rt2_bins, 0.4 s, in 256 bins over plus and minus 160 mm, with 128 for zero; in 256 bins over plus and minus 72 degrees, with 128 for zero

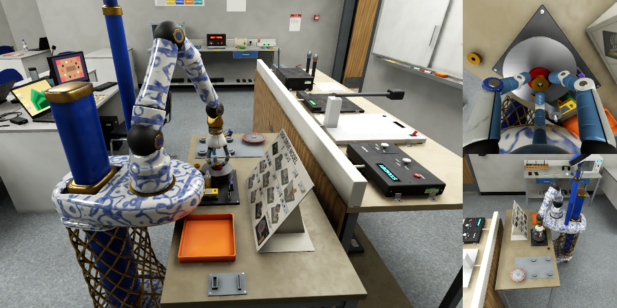R 229 293 898, 1 0 -100, 45 -89 0, 35, tips 0 -26 146, 22 12 146, -22 13 146. Base. Camera 452 -749 1512, -13 87 -47, 99 15 0

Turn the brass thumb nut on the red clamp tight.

0 127 128 128 127 128 213 191 128 128 128 128 128 128 128 128 128 128 128 128
